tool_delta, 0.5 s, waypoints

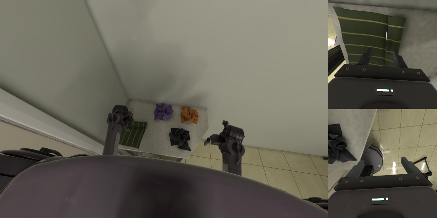R 319 693 176, 0 100 0, 99 0 -15, 110. L -249 744 330, 0 100 0, 17 0 99, 63. Base. Head 9 57. Camera 1598, 0 84 54, 100 0 0

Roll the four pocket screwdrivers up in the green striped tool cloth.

R499500500500500500500 L498413514501500500484 B500500500
